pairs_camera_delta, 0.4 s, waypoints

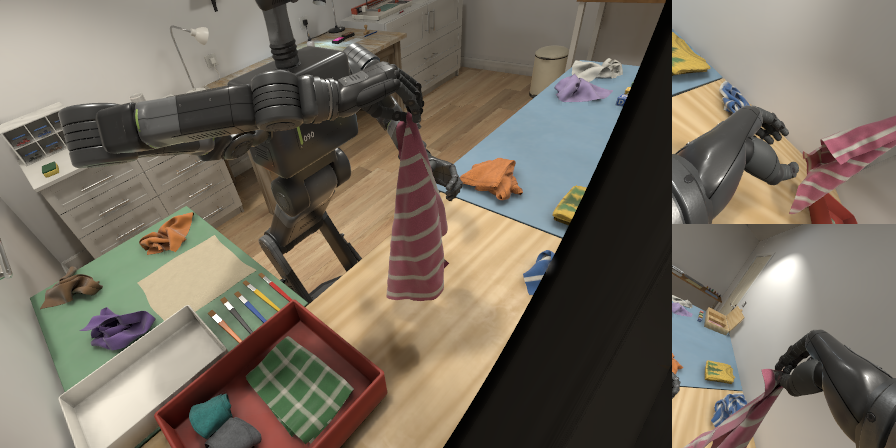R 119 -186 646, 74 38 56, 61 -72 -32, 0, tips 15 40 124, 21 55 126, 4 56 126, -13 49 122, -28 51 110. L 259 -94 995, -34 66 -67, -93 -10 36, 45, tips 15 -17 124, 21 -77 126, 4 -77 126, -12 -77 122, -27 -79 109. Base. Camera 1619, -17 -75 -64

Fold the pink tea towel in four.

R: position x=-8 y=-46 z=-21 rotation rx=+1.5 ry=+3.2 rz=-2.5 thumb thumb_x=+2 thumb_y=+13 thumb_z=-5 index index_x=-1 index_y=-10 index_z=-4 middle middle_x=+0 middle_y=-5 middle_z=-3 ring ring_x=+0 ring_y=+1 ring_z=+0 little little_x=+0 little_y=+0 little_z=+0 | L: position x=+0 y=+0 z=+0 grip=-1 thumb thumb_x=+0 thumb_y=+0 thumb_z=+0 index index_x=+0 index_y=+0 index_z=+0 middle middle_x=+0 middle_y=+0 middle_z=+0 ring ring_x=+0 ring_y=+0 ring_z=+0 little little_x=+0 little_y=+0 little_z=+0 | base forward=+0 left=+0 turn_left=+0.0
